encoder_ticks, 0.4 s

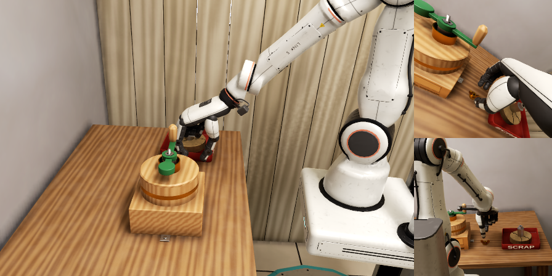R joints 21 -4 141 69 20 -97, 513 -79 86, 7 2 -100, 100 6 8, 36, tips 21 38 177, 33 95 178, 9 96 178, -14 58 94, -31 55 85. Torso joints 462. Base. Camera 348 844 641, 12 -87 -47, -99 -16 4
2285,2000,3652,2837,2275,946,36,21,38,177,33,95,178,9,96,178,-14,58,94,-31,55,85,462,0,0,2048

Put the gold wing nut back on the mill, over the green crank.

2308,2051,3657,2990,2309,714,36,21,38,176,33,95,178,9,96,178,-14,58,94,-30,55,85,462,0,0,2048
